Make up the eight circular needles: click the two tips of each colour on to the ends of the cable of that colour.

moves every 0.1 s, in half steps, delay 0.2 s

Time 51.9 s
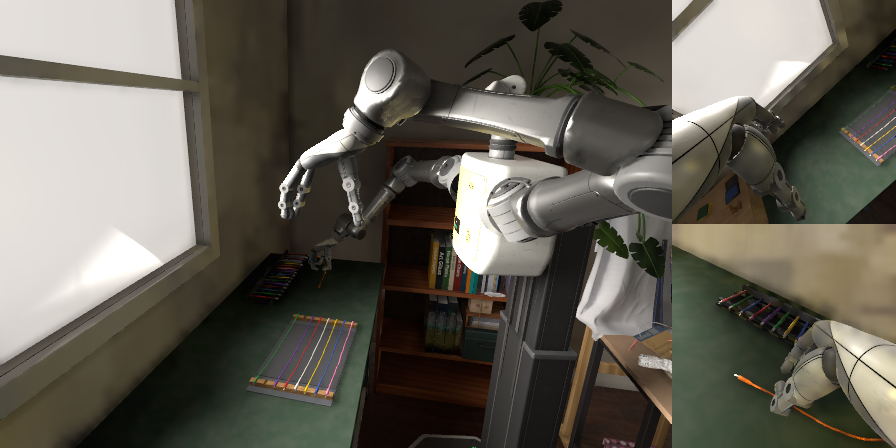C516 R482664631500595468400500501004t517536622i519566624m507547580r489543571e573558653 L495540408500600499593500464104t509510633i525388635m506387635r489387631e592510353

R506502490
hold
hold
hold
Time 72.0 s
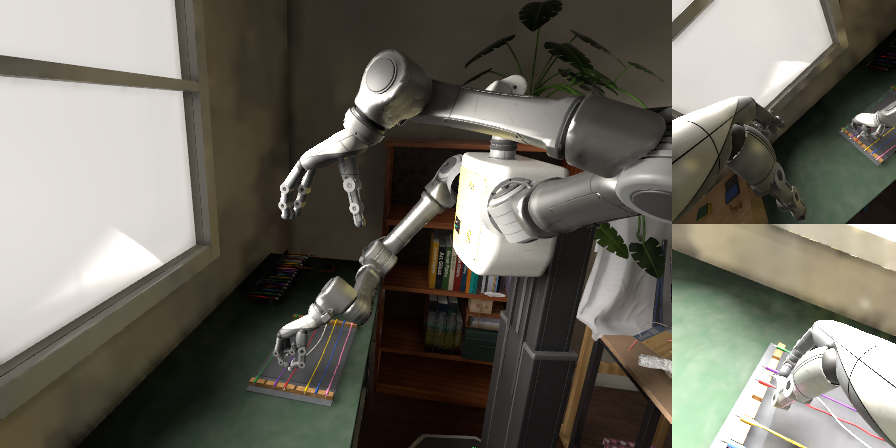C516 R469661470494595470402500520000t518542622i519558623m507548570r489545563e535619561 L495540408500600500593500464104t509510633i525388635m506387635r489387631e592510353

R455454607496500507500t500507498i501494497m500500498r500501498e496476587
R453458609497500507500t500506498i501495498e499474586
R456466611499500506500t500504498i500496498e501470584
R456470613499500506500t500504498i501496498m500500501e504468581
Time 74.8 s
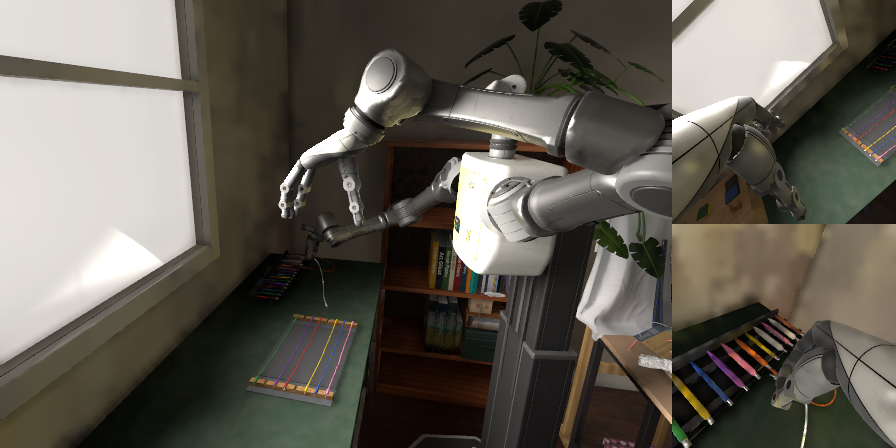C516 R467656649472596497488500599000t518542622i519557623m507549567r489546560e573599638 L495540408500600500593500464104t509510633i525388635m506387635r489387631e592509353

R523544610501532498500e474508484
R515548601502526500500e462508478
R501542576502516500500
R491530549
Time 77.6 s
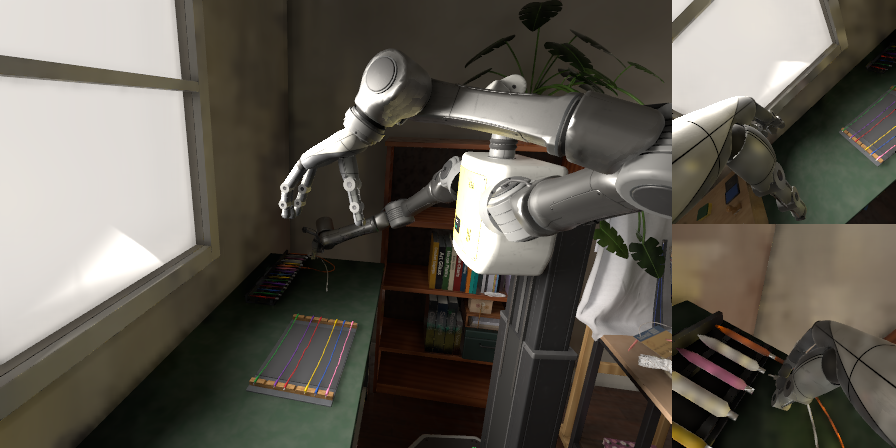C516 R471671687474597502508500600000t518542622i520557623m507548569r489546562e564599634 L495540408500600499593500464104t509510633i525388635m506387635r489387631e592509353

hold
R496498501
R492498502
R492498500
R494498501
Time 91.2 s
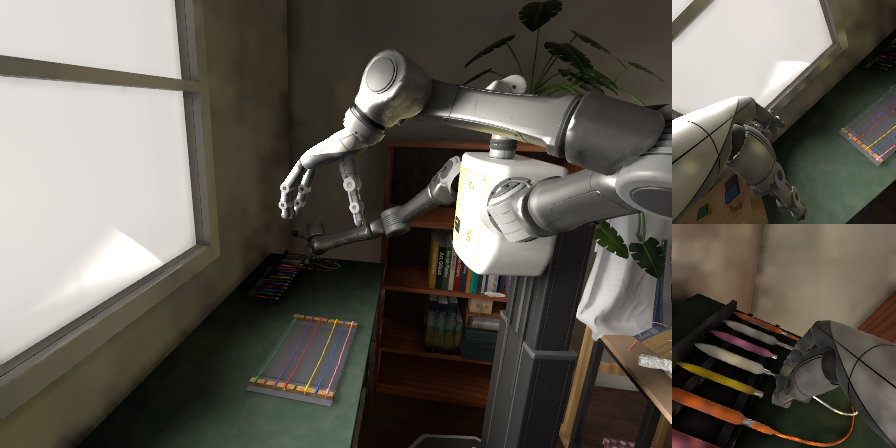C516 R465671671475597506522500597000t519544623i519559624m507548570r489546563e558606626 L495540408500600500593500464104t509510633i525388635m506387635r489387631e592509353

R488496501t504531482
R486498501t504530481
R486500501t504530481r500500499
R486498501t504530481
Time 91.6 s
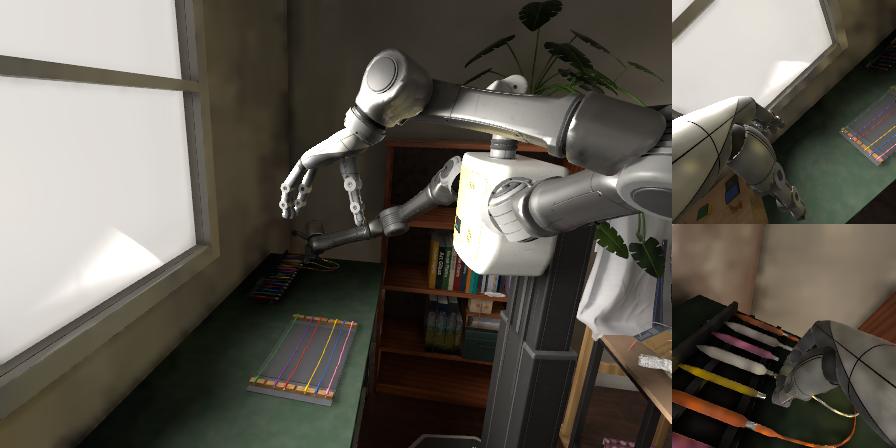C516 R464671672475597506523500597000t519545623i519559624m507549568r489547561e557605625 L495540408500600500593500464104t509510633i525388635m506387635r489387631e592509353

Rt504530482
Rt504530482
Rt504530482
Rt504530482
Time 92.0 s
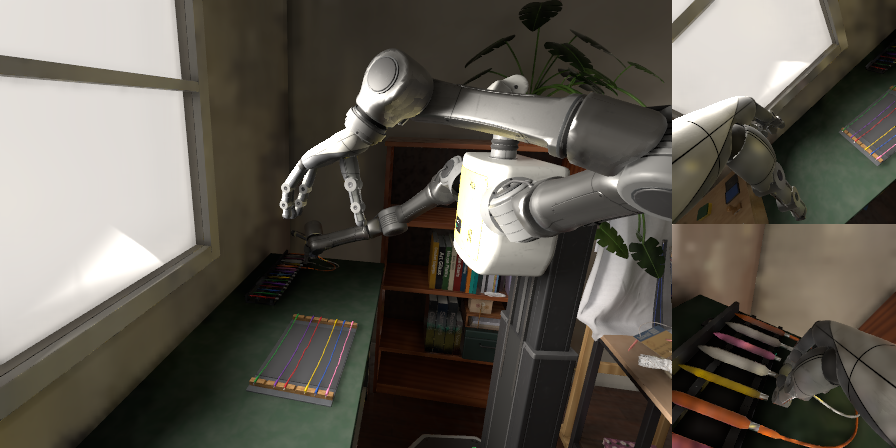C516 R464671672475597506523500597000t519545622i519559624m507549568r489547560e555605624 L496540408500600500593500464104t509510633i525388635m506387635r489387631e592510353

R487496499t504530482
R497496497t504530482
R505496497t503524487i505478485
R508498498t501508497i502492496
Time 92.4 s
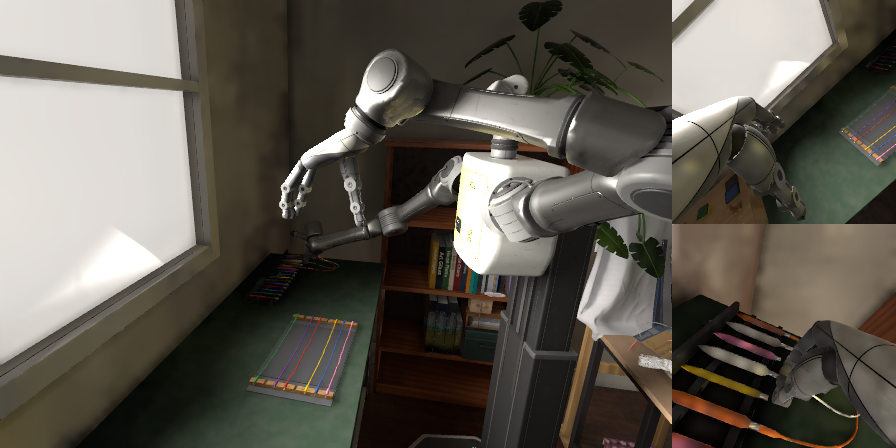C516 R464671672475597506523500597000t519545622i519559624m507549568r489547560e555605624 L495540408500600500593500464104t509510633i525388635m506387635r489387631e592510353

Rt500499500i500501500
hold
Rt500499500i499501500
Rt500499500i500501500
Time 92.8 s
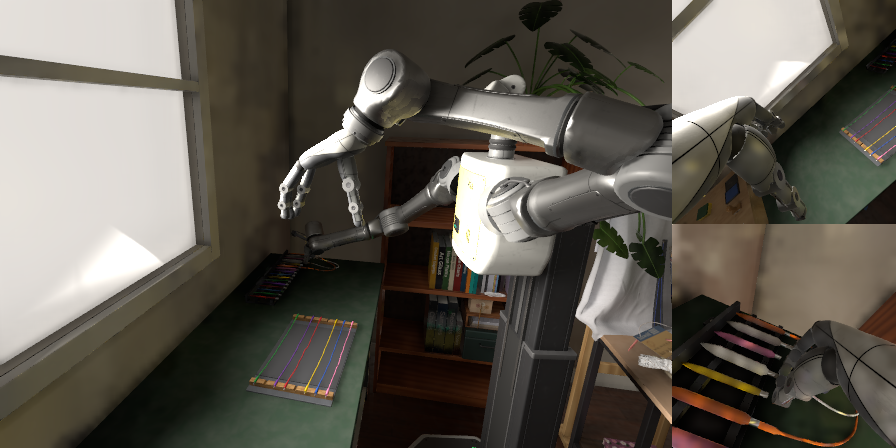C516 R464671671475597506522500598000t518544623i519560624m507549568r489547560e557606625 L495540408500600499593500464104t509510633i525388635m506387635r489387631e592509353

Rt500497500i500503500
Rt499493500i499506500m500499504r500499503
Ri499505500m500499506r500499506
Ri499502500m500500506r500499506
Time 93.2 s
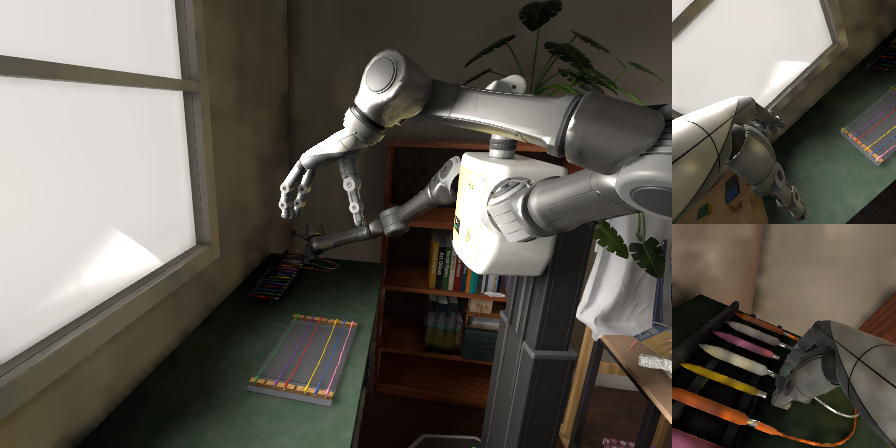C516 R464671671475597506522500598000t518542623i519562624m507549568r489546560e557606625 L495540408500600499593500464104t509510633i525388635m506387635r489387631e592509353

Rm499500507r500499506
Rm499500502r500499505
R502496500m500500502r500498504
R502488500m500500502
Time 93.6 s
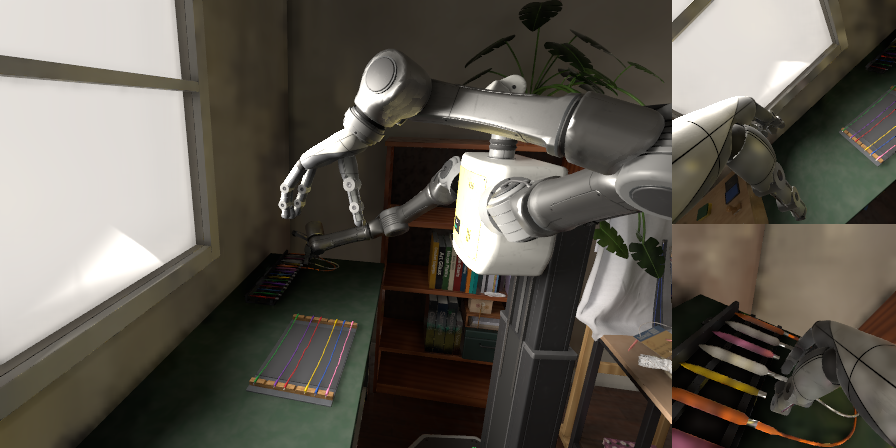C516 R464671671475597506522500598004t517537623i518566624m507548576r489545568e558606625 L495540408500600500593500464104t509510633i525388635m506387635r489387631e592509353

R502478500
R507476494m500500502r500500501
R510478483m500500502e513494511
R518476453
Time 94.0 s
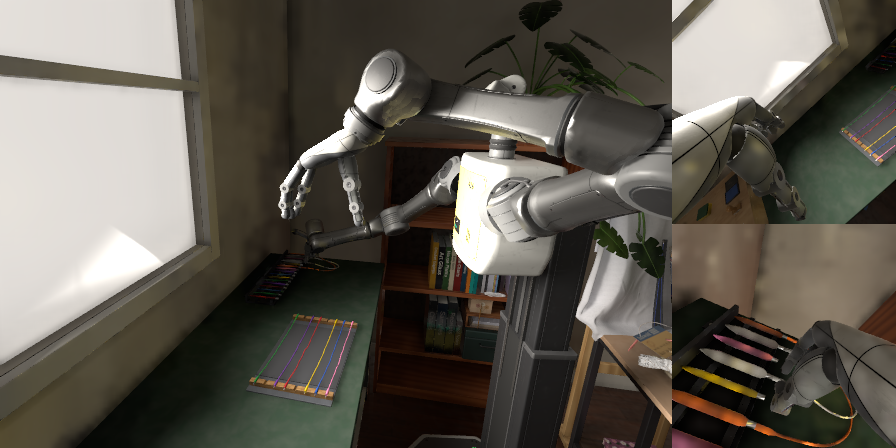C516 R464668671475597506522500597004t517536623i518566624m507547578r489543571e558605626 L495540408500600500593500464104t509510633i525388635m506387635r489387631e592509353

R523474423
R526476400m500500501
R527482385e519526485
R526486381e510528479
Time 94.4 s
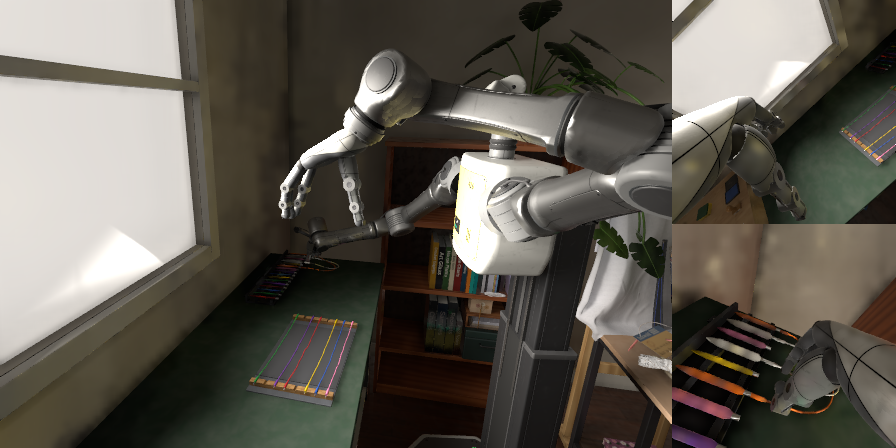C516 R468663659474596506522500597004t517536623i518566624m507547580r489543572e564606628 L495540408500600499593500464104t509510633i525388635m506387635r489387631e592509353

R524488380e502532471
R524492380e498534464
R522494380500496498500e495532460
R522494380500482500500e501526469
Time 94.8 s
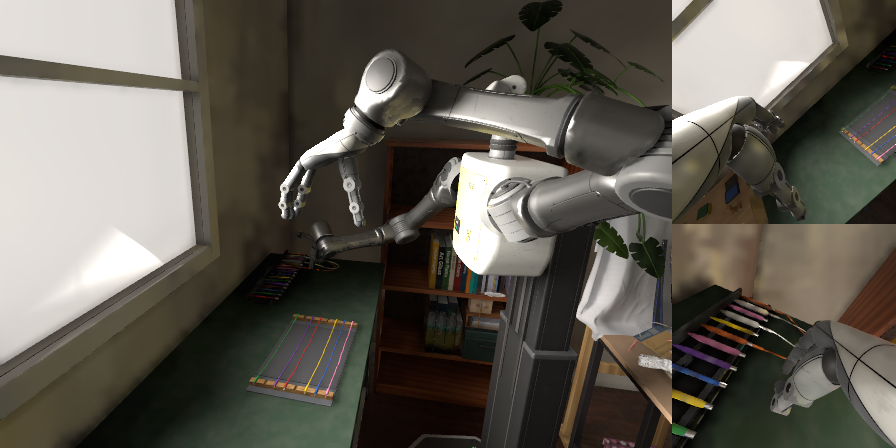C516 R474660633474596506522500597004t517536623i518566624m507547580r489543572e567613624 L495540408500600500593500464104t509510633i525388635m506387635r489387631e592510353

R522496380498470500500e508522480
R522496380498464500500e508518482
R520498381498462500500e504516481
R520498381498460500500e499514480
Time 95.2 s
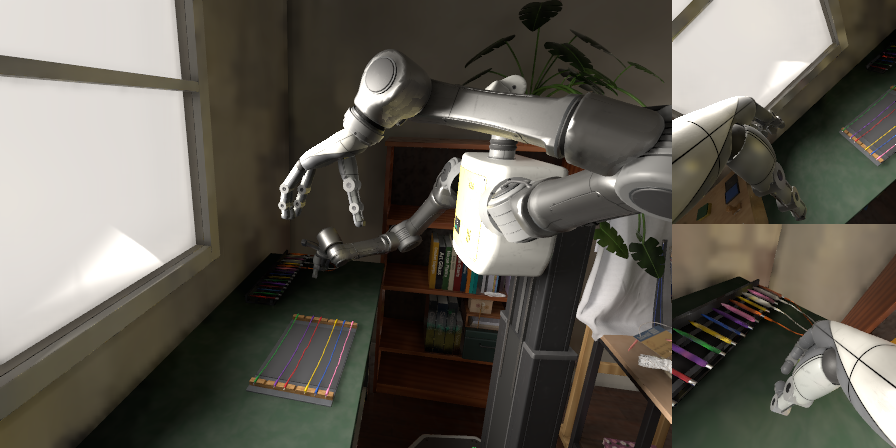C516 R478659607473596502507500600004t517536623i518566624m507547580r489543572e569619618 L495540408500600500593500464104t509510633i525388635m506387635r489387631e592509353

R520498381498460500500e495514477
R518498381499462502500e490514474
R517500379499462502500e485514471
R518500381498460500500e483514469
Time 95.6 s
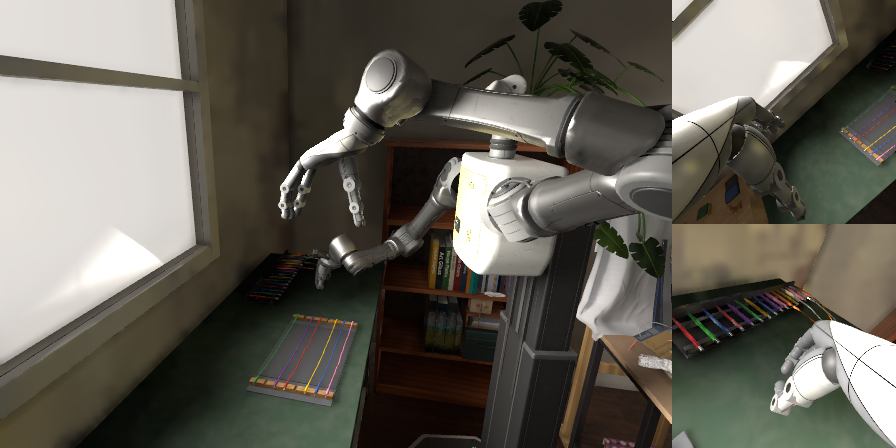C516 R482659580473596494478500598004t517536623i518566624m507547580r489543572e569622614 L495540408500600500593500464104t509510633i525388635m506387635r489387631e592509353

R518500381498460500500e480512468
R518500383497462503500e477510464
R518502383496462501500e477510462
R518502381498462500500e472510459
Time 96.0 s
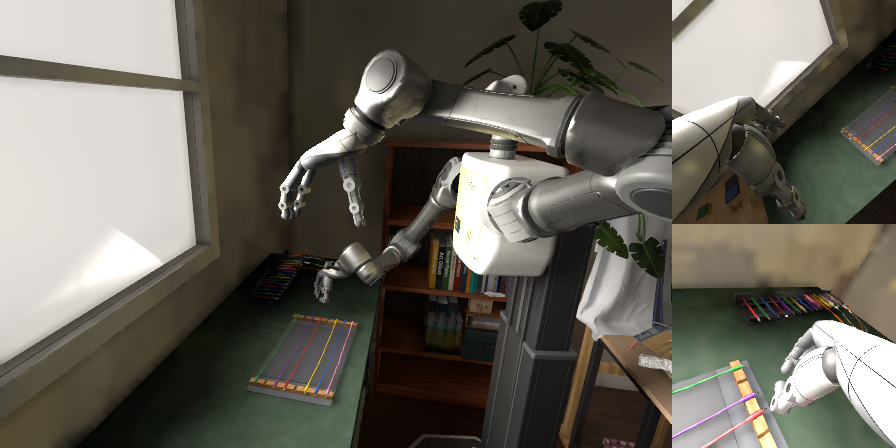C516 R486659554475596487451499587004t517536623i518566624m507547580r489543572e566625607 L495540408500600500593500464104t509510633i525388635m506387635r489387631e592509353

R518502381498462500500e469508456
R516502383496462501500e469506456
R516504383496460501500e471504453
R516504383496460501500e468502450
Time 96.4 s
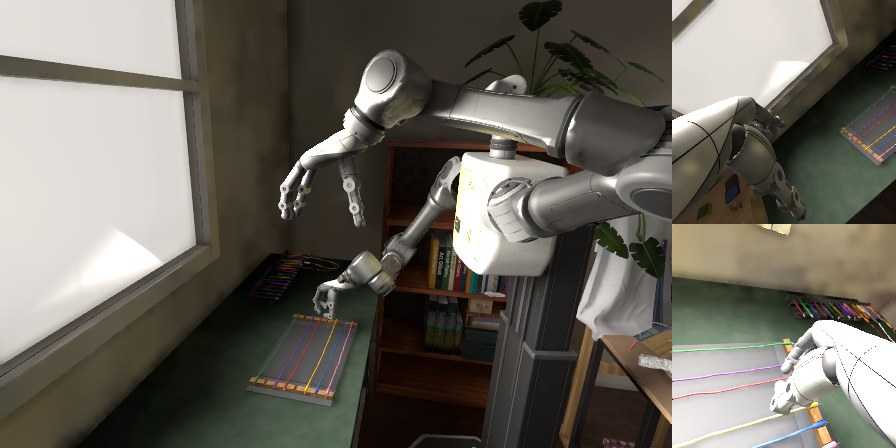C516 R490660527479596479429500570004t517536623i518566624m507547580r489543572e560627598 L495540408500600500593500464104t509510633i525388635m506387635r489387631e592509353

R518504383496462501500e467500446
R518506383496462501500e467498444
R516506381496462501500e466496442
R516508381496462501500e467494438
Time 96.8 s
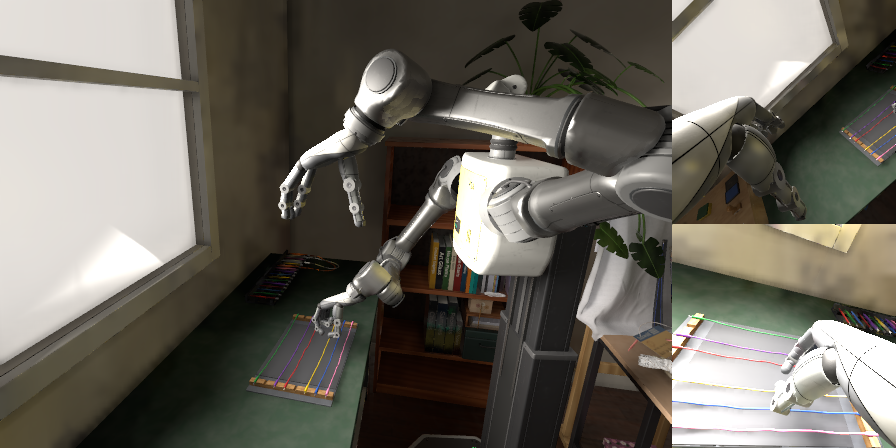C516 R493661501485595473412500547004t517536623i518566624m507547580r489543572e553628587 L495540408500600500593500464104t509510633i525388635m506387635r489387631e592509353

R517508385498466500500e471494435
R516508402498478500500e480498431
R515508421e491500432
R512506444e498500447
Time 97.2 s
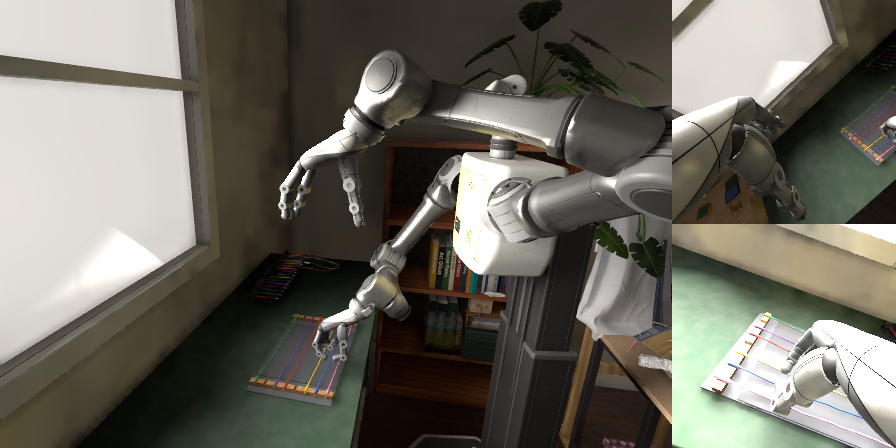C516 R497663475493595469403500523004t517536623i518566624m507547580r489543572e546627573 L495540408500600500593500464104t509510633i525388635m506387635r489387631e592509353

R508502465e500500465
R503500485
hold
hold
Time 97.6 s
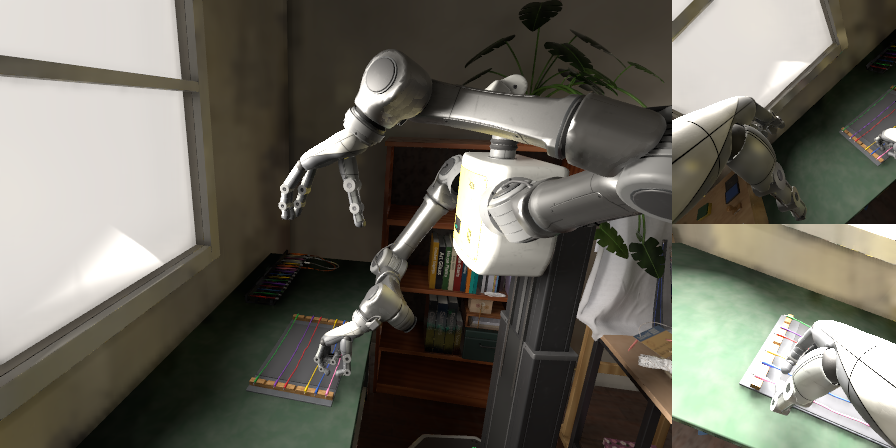C516 R499665464493595469402500521004t517536623i518566624m507547580r489543572e545627561 L495540408500600500593500464104t509510633i525388635m506387635r489387631e592509353

R502498501
hold
hold
hold
R501498504
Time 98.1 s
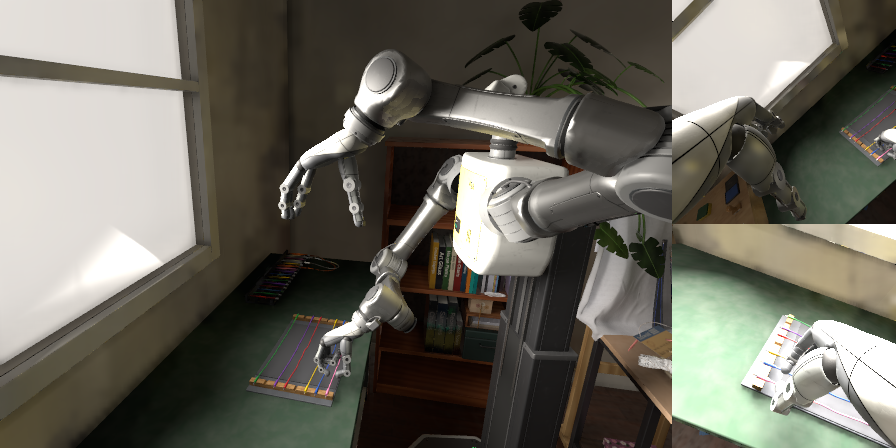C516 R499664464493595468402500521004t517536623i518566624m507547580r489543572e545627561 L495540408500600500593500464104t509510633i525388635m506387635r489387631e592509353

hold
R503498503
hold
hold
R490514484
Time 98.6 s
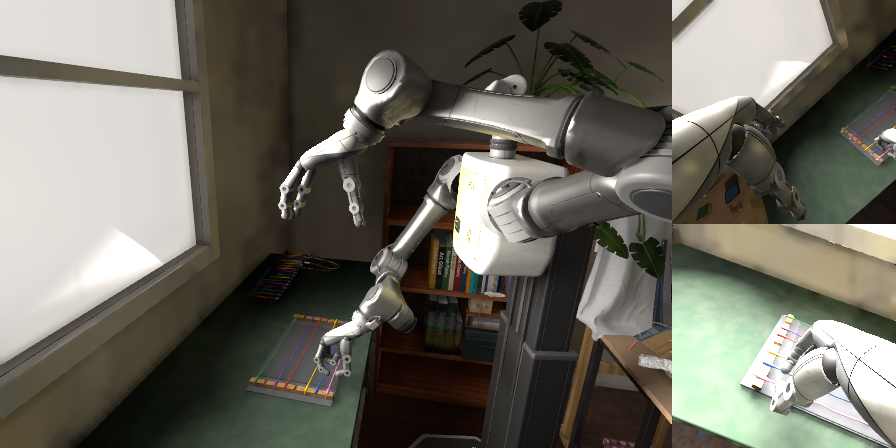C516 R499664464493595468402500521004t517536623i518566624m507547580r489543572e545627561 L495540408500600500593500464104t509510633i525388635m506387635r489387631e592509353

R480528468502500500500
R485528471504500499500
R496524481
R501518494
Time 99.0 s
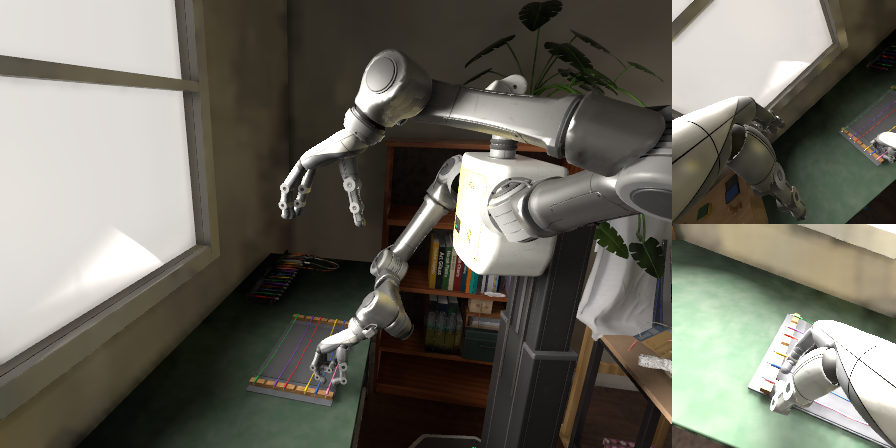C516 R496669459494595469402500521004t517536623i518566624m507547580r489543572e545627557 L495540408500600500593500464104t509510633i525388635m506387635r489387631e592509353

R502512501500502500500
hold
R501506504t500499500e494496499
Rt500502500i500499500
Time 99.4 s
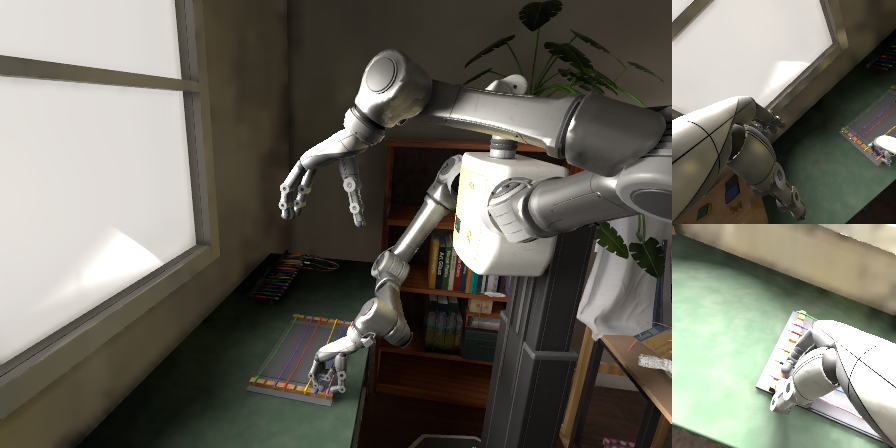C516 R496672458493595470402500522003t517537622i518565624m507547580r489543572e546627553 L495540408500600500593500464104t509510633i525388635m506387635r489387631e592509353

Rt501505500i501496500
Rt501504500
Rt500504501i500496501
Rt501504501i500497501
